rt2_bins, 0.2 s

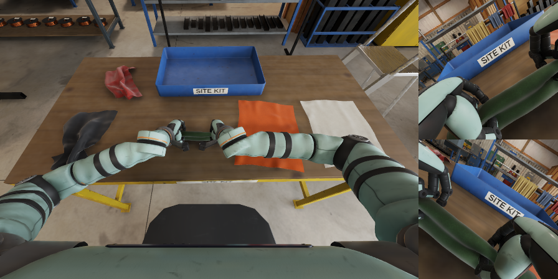R 433 -7 36, 14 27 -95, 99 0 15, 0, tips 14 28 92, 16 42 91, 5 38 52. L 434 97 36, 17 -27 -95, -99 -3 -17, 5, tips 12 -26 92, 17 -49 92, 5 -39 52. Base. Head 0 55. Camera 99 1 557, 52 0 -86, 0 -100 0

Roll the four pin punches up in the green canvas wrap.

0 127 128 125 128 128 128 255 128 128 128 128 128 128 128 128 128 127 128 126 128 128 128 255 128 128 128 128 128 128 128 128 128 128 128 128 128 128
